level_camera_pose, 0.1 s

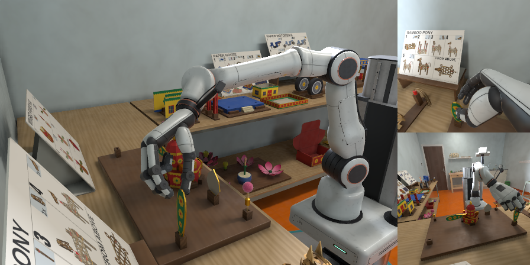R -53 373 596, 21 82 -54, -89 -7 -45, 19, tips 21 46 176, 34 89 178, 9 85 178, -14 57 94, -30 55 85. Base. Camera 542, 0 37 93, 100 0 0
R487593399521582446411493455019t500500500i500500500m500500500r500500500l500500500 B500500500

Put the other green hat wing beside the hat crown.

R488594397520582446411493455013t500504500i500497500m500495500
